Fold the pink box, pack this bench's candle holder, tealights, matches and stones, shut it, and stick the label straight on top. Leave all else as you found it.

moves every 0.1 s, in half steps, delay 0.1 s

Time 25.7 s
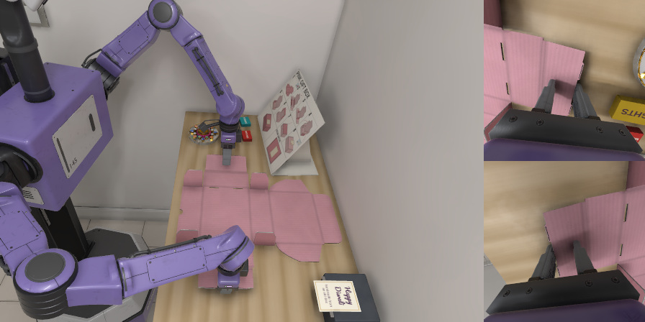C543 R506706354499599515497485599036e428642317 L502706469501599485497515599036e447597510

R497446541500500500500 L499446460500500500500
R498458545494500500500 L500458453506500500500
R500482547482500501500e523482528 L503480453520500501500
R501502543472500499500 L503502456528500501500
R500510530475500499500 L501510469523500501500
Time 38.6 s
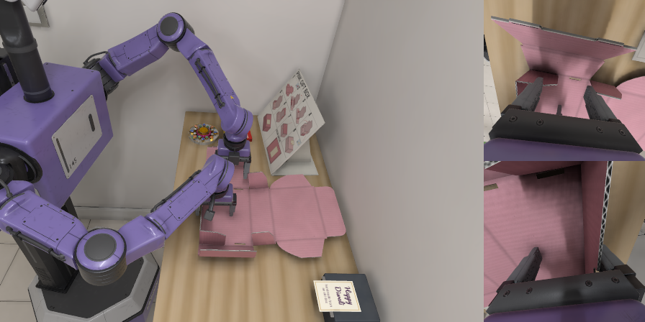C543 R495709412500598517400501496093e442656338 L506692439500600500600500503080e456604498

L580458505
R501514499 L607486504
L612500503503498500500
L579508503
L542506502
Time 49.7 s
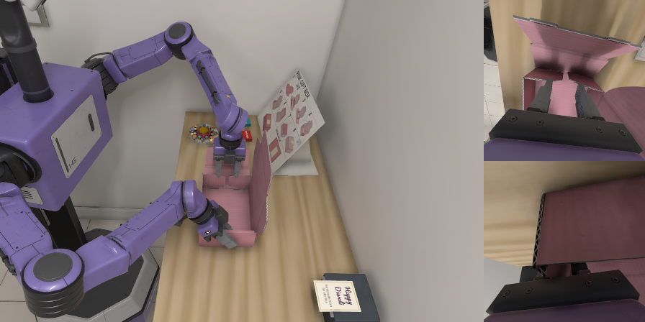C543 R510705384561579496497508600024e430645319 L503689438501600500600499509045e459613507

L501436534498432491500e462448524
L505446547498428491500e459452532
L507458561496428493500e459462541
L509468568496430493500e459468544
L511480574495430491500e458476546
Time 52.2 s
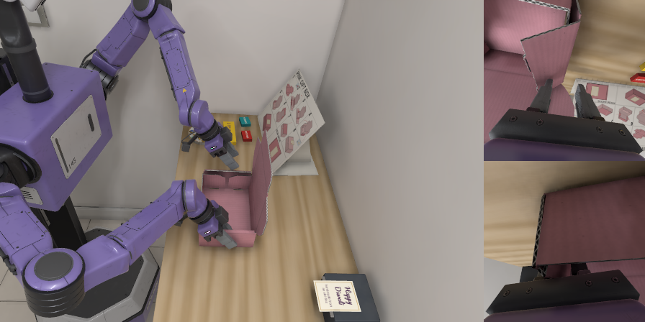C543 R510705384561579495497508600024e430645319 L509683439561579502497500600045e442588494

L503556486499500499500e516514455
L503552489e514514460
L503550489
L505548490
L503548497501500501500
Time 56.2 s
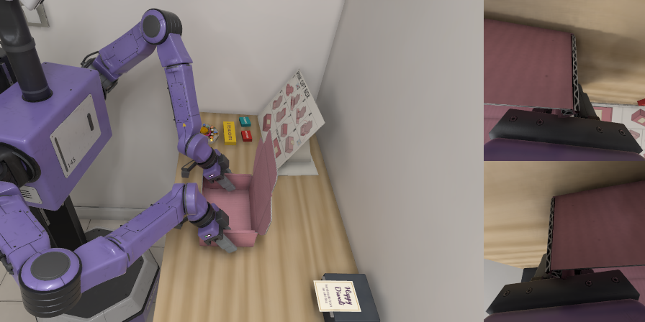C543 R510706382560580495497508600040e430645318 L508707441559581507497493600040e451597482

hold
hold
hold
hold
R507516493500498492487 L507518507505500490487
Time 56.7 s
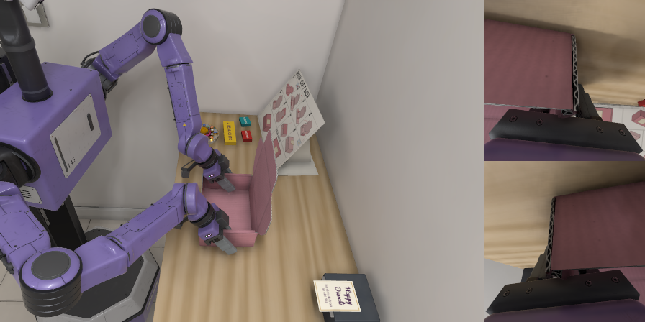C543 R510706382559580495497509600040e430645318 L508707441558581507497493600040e451597482

R506508495e489510488 L507508507
R506506492e489510488
R506508492499500493500e492510491
R506516492e496512496 L505514506e502506485
R506524492 L505522506e511508479
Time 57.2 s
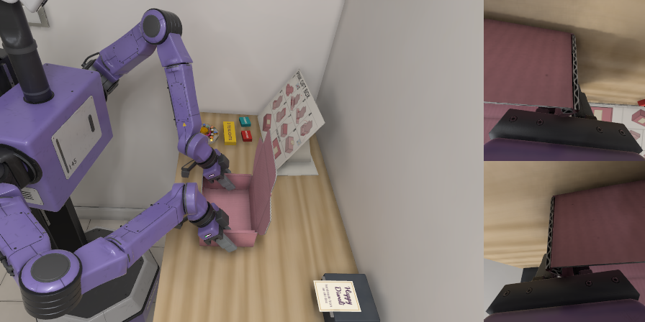C543 R510706382560580495497508600027e429645318 L508706441559581507497493600028e450597482

R506528492 L505528506
R506530492 L505530506
R506532492
hold
hold
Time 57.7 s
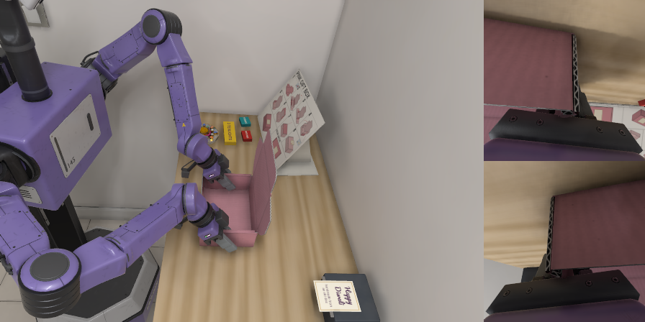C543 R510706382560580496497508600027e429645318 L508707441559580507497494600028e451597482

R506530492
L507530507506500492500
hold
hold
R506528492497500494513 L507530507506500492512
hold
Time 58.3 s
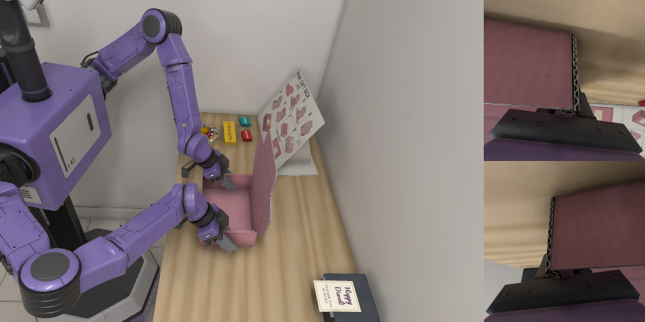C543 R510706382560580496497508600032e429645318 L508707441558581507497494600040e451597482

hold
L507528507
R507528493499498493500
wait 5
R506516492499498493487 L507518507505500490487
R506508492 L507508507
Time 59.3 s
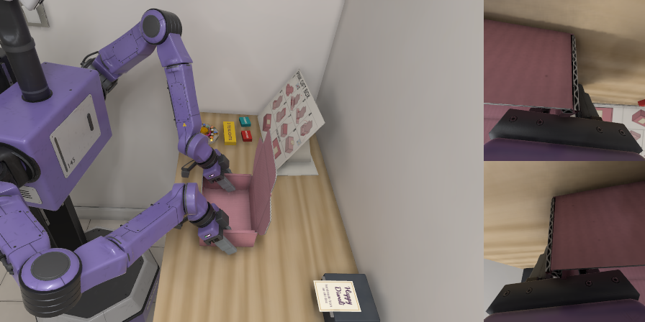C543 R510706382559580495497508600035e429645318 L508707441558581507497493600029e451597482

R506506492
R506508492
R506516492 L507514507
R506522492 L507522507
R506528492 L505526506
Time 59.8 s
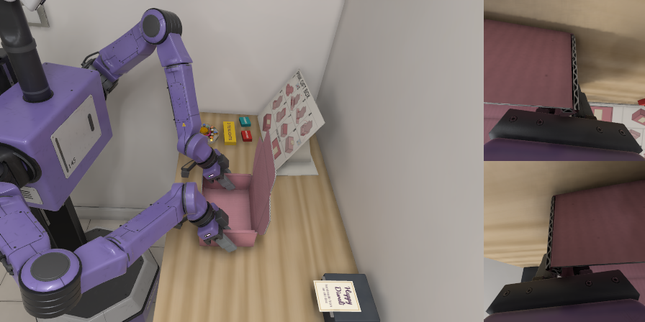C543 R510706382560580495497508600027e429645318 L508707441559580507497493600028e451597481

R505530493 L505530506
R505532493
hold
hold
hold
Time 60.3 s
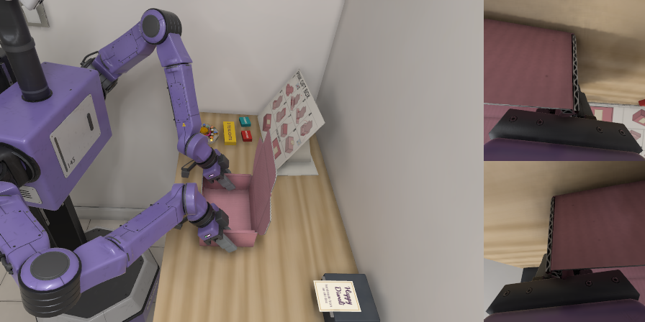C543 R510706382560580495497508600027e429645318 L508707441559581507497494600027e451597481

hold
R506528492497500494513 L507530507506500492513
hold
hold
hold
hold
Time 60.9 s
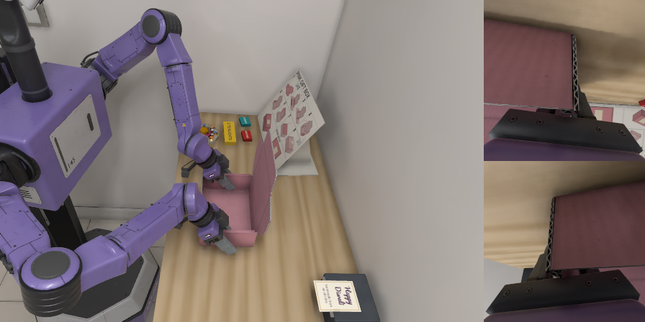C543 R510706382559580495497509600040e430645318 L508707441559581507498494600027e451597482

hold
L507528507
hold
hold
hold
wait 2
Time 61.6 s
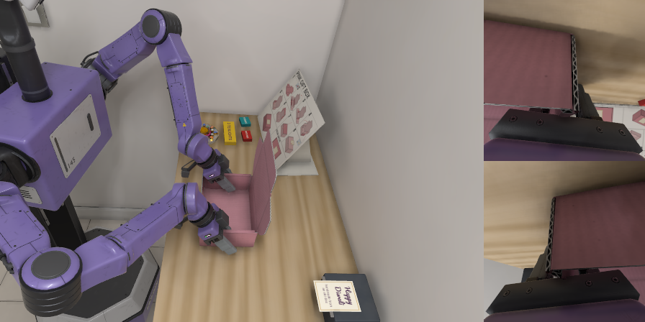C543 R510706382559580495497509600040e430645318 L508707441558581507497493600040e451597481

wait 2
R506528500e493522493 L507520505
R506528503 L507514502
R505528506 L507512502
hold
L506514500
R504528502499500493500
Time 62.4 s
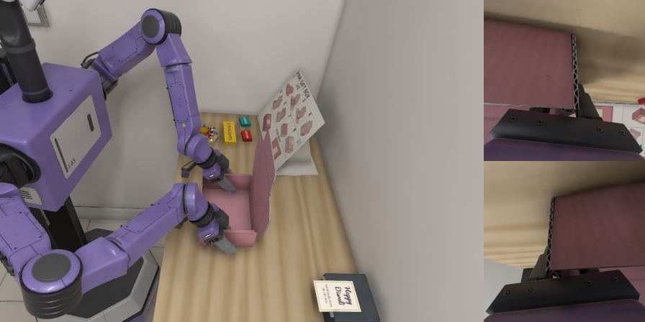C543 R510706382559580496497508600040e429646318 L508706441559580508497492600040e450597481

hold
hold
hold
R506516500499500493497
R506504500498500491496
R506502500
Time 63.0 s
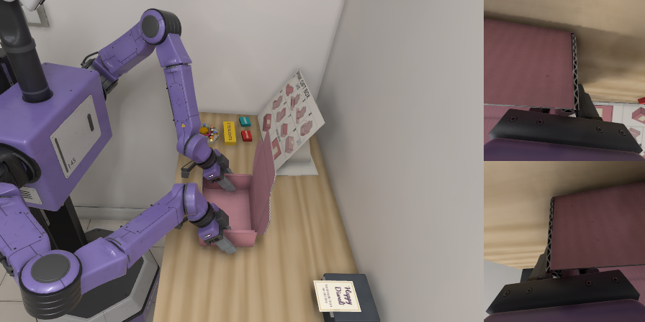C543 R510706382559581497496507600036e429645318 L508706441560580508497492600040e450597481

R504504499496502493497
hold
R503508500499502496497
hold
R504510502500500497497
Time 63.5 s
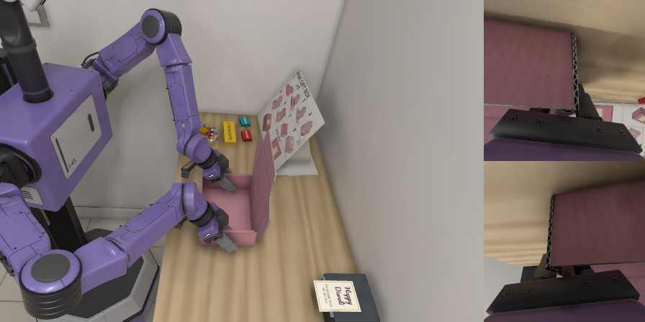C543 R510705382561579495497509600030e429645318 L508706441560580508497492600040e450596481

hold
R503510500499500499497
hold
R503510500499500499497
hold
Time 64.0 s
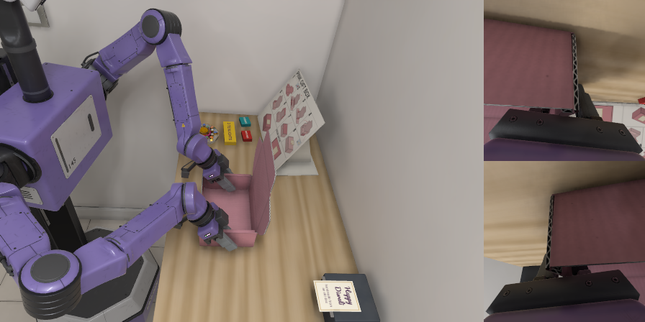C543 R510705382561579496496508600022e429645318 L508706441560580508497492600040e450596481

R504510499500502497497
hold
R504510496499502499497
hold
hold
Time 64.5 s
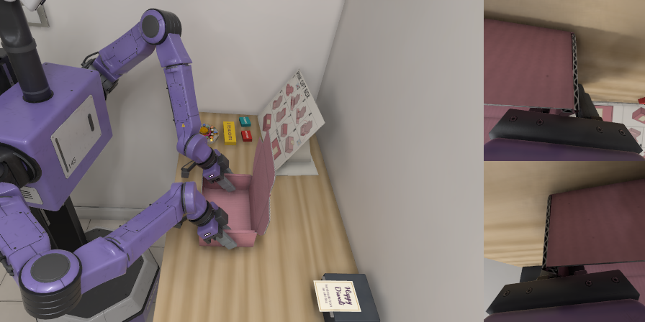C543 R510705383561579496496508600017e429645318 L508706441560580508498492600040e450597481

hold
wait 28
R504510496499500499497
R504510496499500499496
hold
R505512493
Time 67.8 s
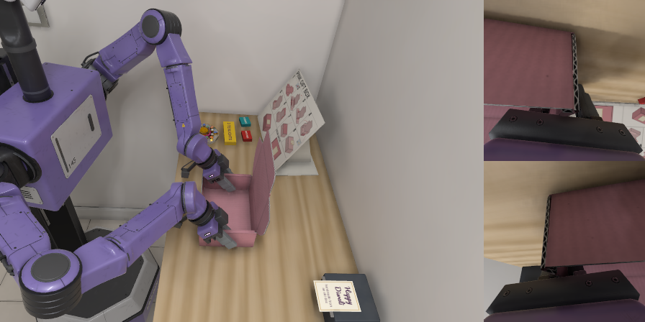C543 R510705383561579496496508600015e429645318 L508706441559580508497492600040e450597481

R504518496
R506526497499502499496
R506532497499502499509
R504536496
hold
R504530496497500497500
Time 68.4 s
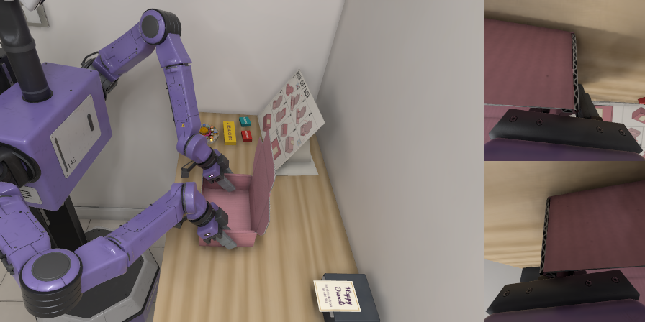C543 R510706383561579496497507600016e429645318 L508706441560580508497492600040e450597481

hold
hold
R506528497
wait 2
R506528497499500496524
hold
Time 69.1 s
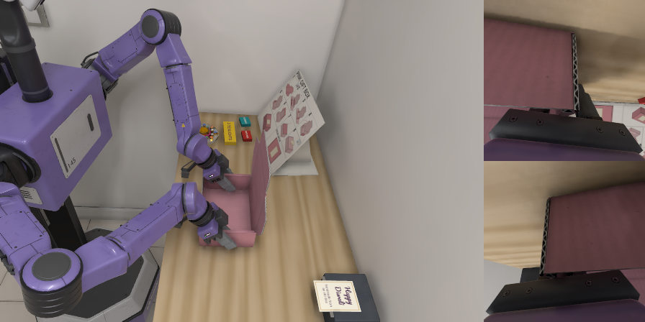C543 R510706383560580496497508600016e430645318 L508706441560580508497492600040e450597481

R506528500
hold
R507526499497500494500
hold
hold
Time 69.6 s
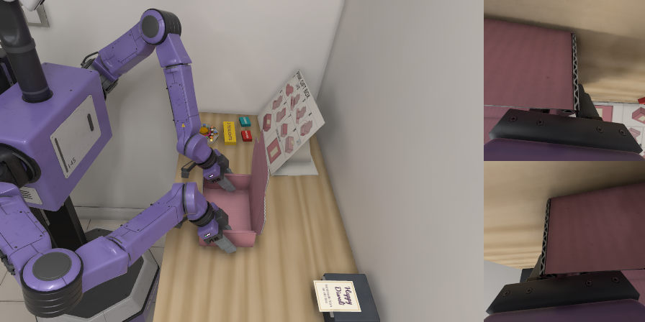C543 R510707383560580496496508600040e430645319 L508706441560580508497492600040e450597481

R507496499 L504488502
R507466499e495492494 L504460502e487488495
R507436499 L506432500e468462521
R503414500 L503414500e463460531
R496408501500502497500 L496410501497500500500e460462542
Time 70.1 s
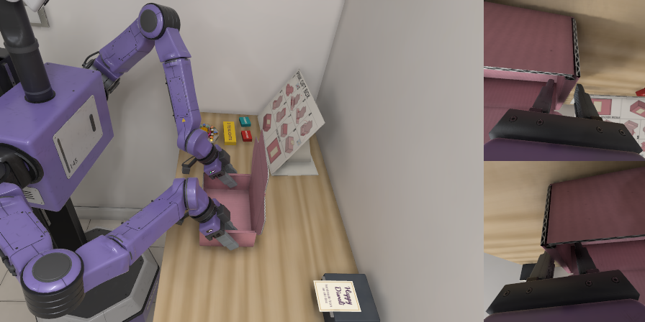C543 R510698383561579495497509600040e429643318 L509697441561579509497491600040e446592484

R493404498503502503500 L491408502497502506500e462464554
R478404491507504513500 L476408503494502514500e460468575
R458400481509504522500 L456406508492502521500e458474590
R439400478512502527500 L437404512488498525500e454482594
R434404479510498529500 L433408513489496526500
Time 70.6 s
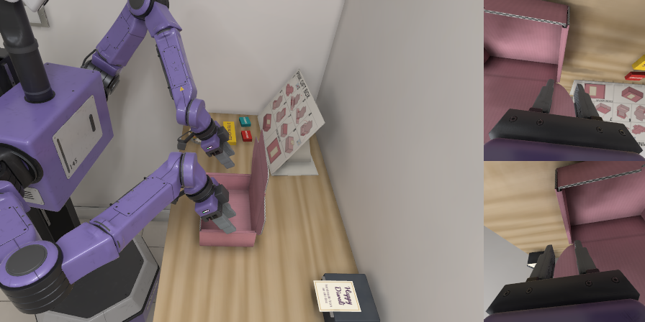C543 R504676380553585498498504600040e424632315 L502676442553585504499496600040e436585501

R452434487508496520500 L453438508491496519500
hold
hold
hold
R500502500
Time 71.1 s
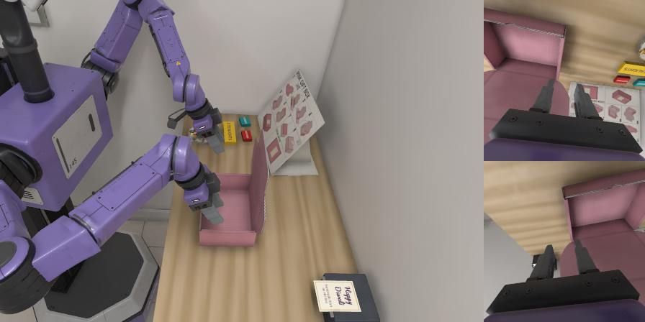C543 R498668378545589502496500600040e421628313 L497668443545589501497500600040e432584508

L499500501
hold
L499500501
R499500499 L497498503
hold
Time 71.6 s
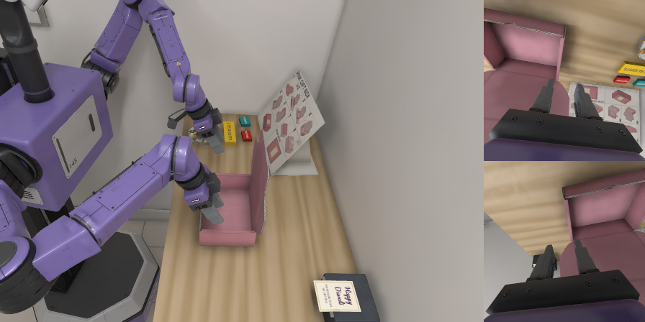C543 R498668378545589502497500600040e421628313 L496668443545589501497500600040e432584508

hold
hold
hold
hold
Re494476503
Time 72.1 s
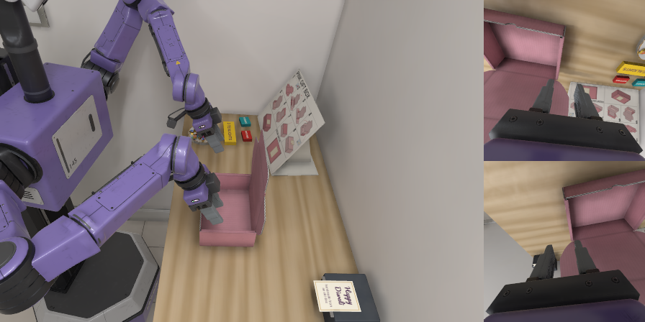C543 R498668378545589502497500600040e421628313 L496668443545589501497500600040e432584508

R499500501e488452508
Re483436511
Re481436515
Re481436518
Re481436523
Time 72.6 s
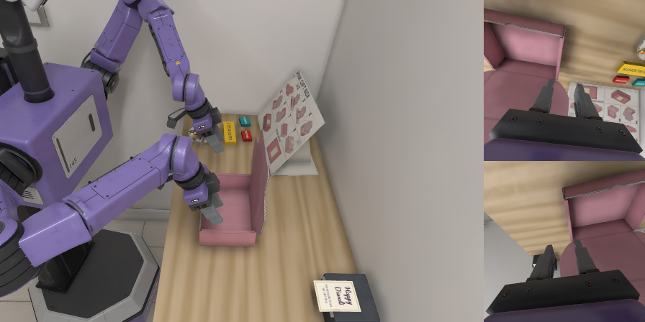C543 R498668378545589501497500600040e417616315 L496668443545589501497500600040e432584508

Re484446521
hold
hold
hold
hold
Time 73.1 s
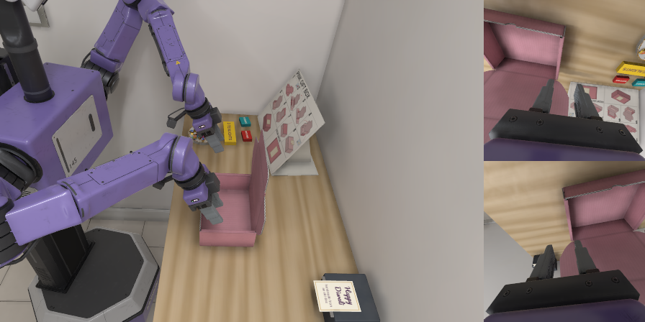C543 R498668378545589501497500600040e415609318 L496668443545589501497500600040e432584508

R500500500 B500500506
B500500521
L499500501 B500500540
R501500504 B500500552
L500500506 B500500550
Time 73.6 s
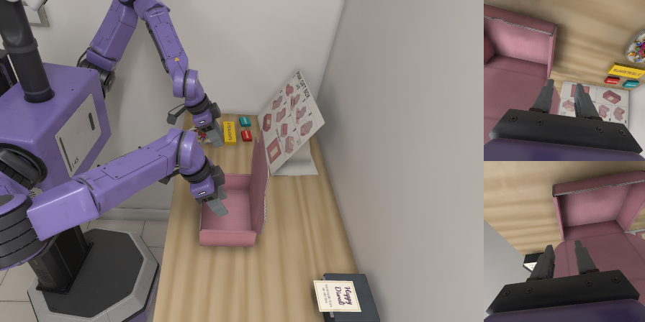C543 R502668390545589506487500599040e426609322 L494668455545589506488500599040e424584514

L500500503 B500500537
B500500518
hold
R500500494 L500500494
hold
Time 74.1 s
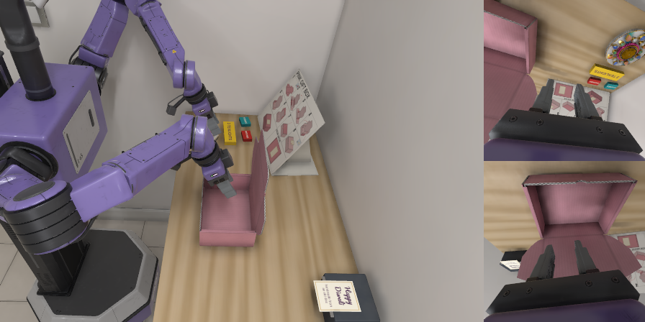C543 R505668400544589509480500598040e433609327 L492668464544589509481500598040e418584517

hold
R499500501
hold
hold
hold
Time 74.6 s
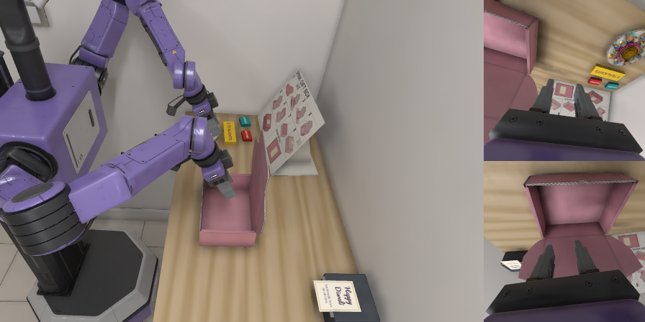C543 R505668400544589509481500598040e433609326 L492668464544589509481500598040e418584517

hold
R477490464 L499500520492476512500
R455480427 L500500538483454523500
R438472400 L499498552479434533500e509508510
R433472395 L495498554482430533500e510508507
R433472398 L492502556485426531500e508506500
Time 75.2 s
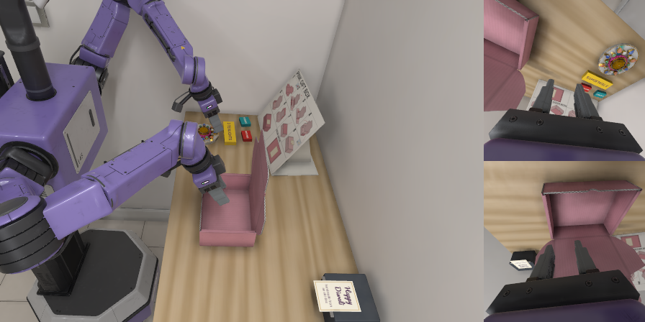C543 R497664387545589509481500598040e420613314 L492668470529595510454505589040e420585518

R433474398 L489504559488426528500e505500493
R433474395 L486506559492424524500e502498493
R436474401 L486504559495424521500
R456484432 L483508559496422517500
R477492467 L485508560498422513500
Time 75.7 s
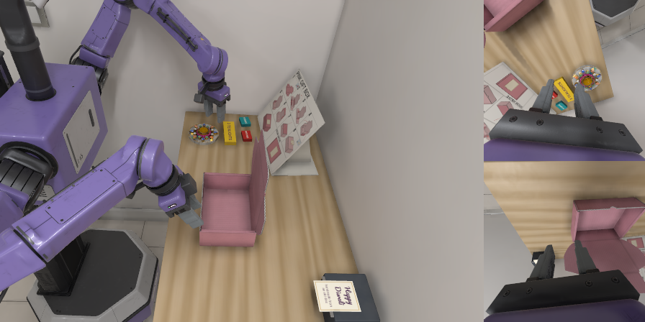C543 R483658365545589510480499598040e401629300 L489669483503599511413497549040e420584517

L482512560498420507500e486490497
R500500500 L481516561498420504500e482490501
L478518559497420497500e477490505
L478522556497422494500e472488502
L481526553498422491500e472488502
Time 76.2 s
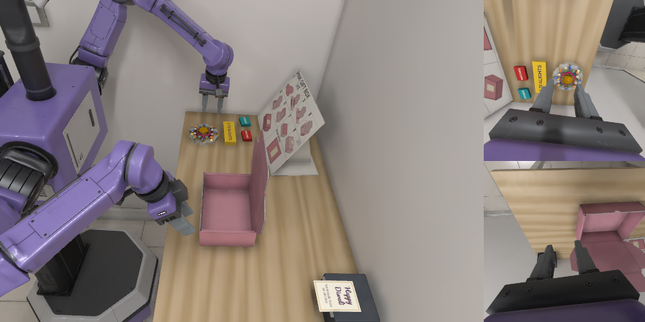C543 R482658363544589509480500598040e400629300 L485672496494600507401494489040e415582517

L481534550496422490500e475490499
L484548542493426490500e483490491
L486562532493434490500e498490472
L491578519496456493500e524496456
L497584508e541506459
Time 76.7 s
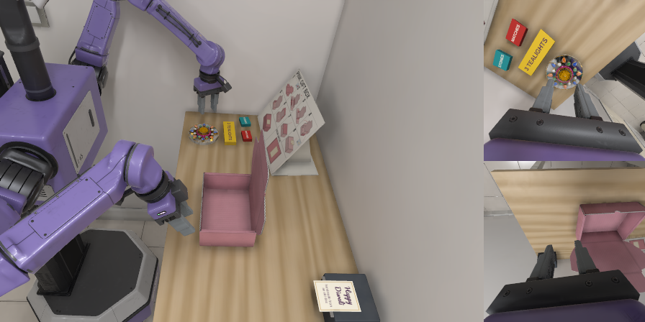C543 R481658363544589509481500598040e400629300 L481682506499600500422499437040e414580513

L499562501
L500532500
hold
hold
hold
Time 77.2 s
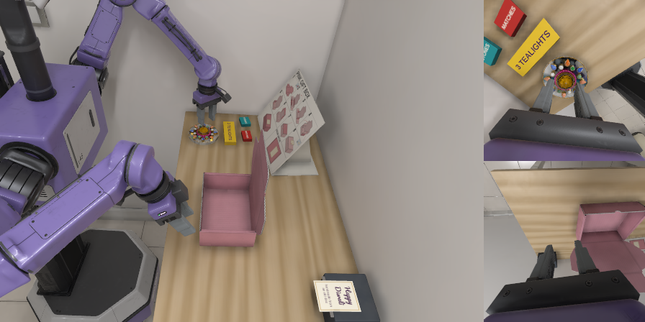C543 R481658363544589509481500598040e400630300 L481692507500600500425500433040e418581510

hold
hold
L500500500
R501498499 L501500499
hold
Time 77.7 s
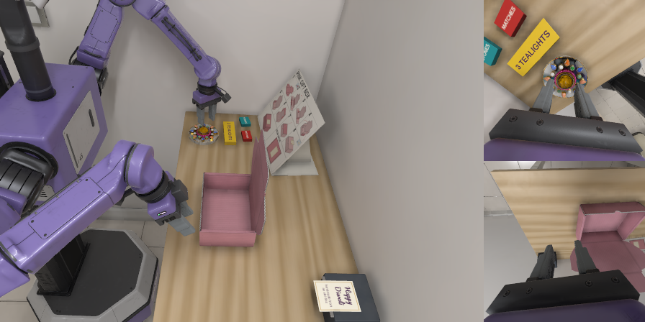C543 R482658363544589509481500598040e400630300 L481692506500600500425500433040e418581510

hold
hold
hold
L490526504500500500522
L483552508
L481570509
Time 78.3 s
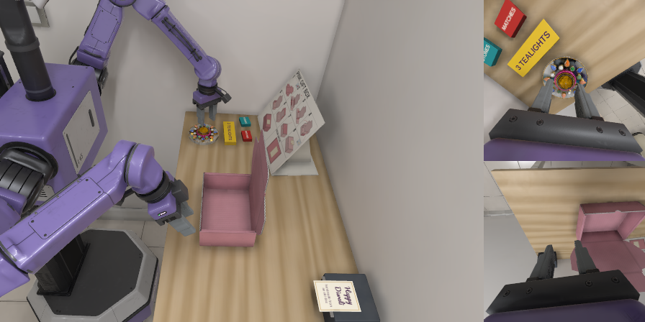C543 R482658363544589509480500598040e400629300 L481694506500600500425500433062e420582510

R501500501 L490564507
L497542503
hold
hold
hold
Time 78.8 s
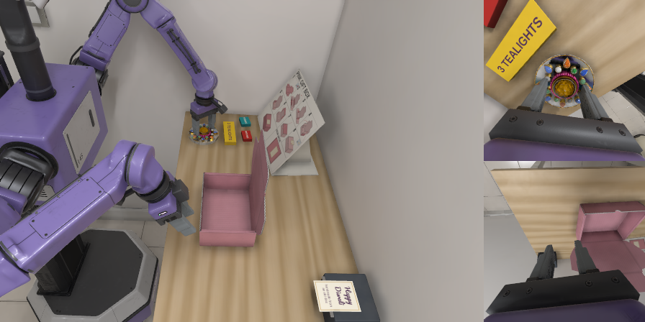C543 R482658363544589509481500598040e400629300 L479704507500600500425500434062e425585510

L499500501
hold
L500500500500500500476
hold
hold
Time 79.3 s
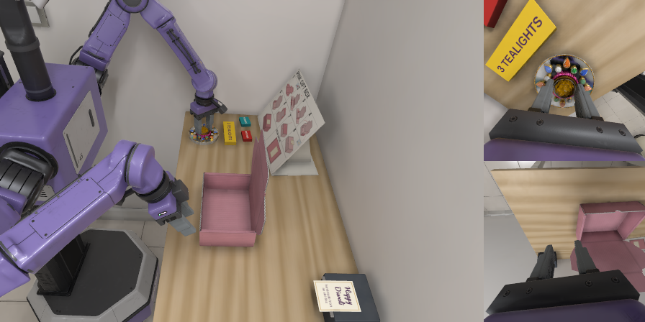C543 R482658363544589509480500598040e400629300 L479705507500600500425500434042e425585510

hold
L500488500
L500466500e477486508
L500446500
L500436500
L497446500
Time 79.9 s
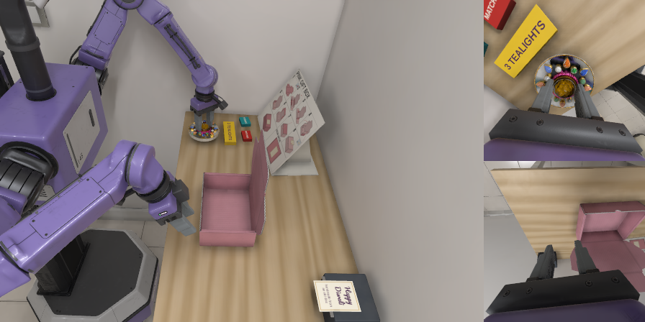C543 R482658363544589509481500598040e400629300 L479697507500600500425500433042e420582511

L500466500
hold
hold
hold
hold
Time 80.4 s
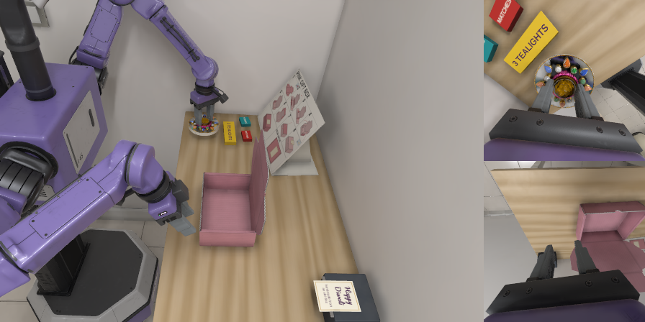C543 R482658363544589509481500598040e400629300 L479693507500600500425500434042e418581510

hold
hold
R497500500
hold
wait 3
L500488456504526496500
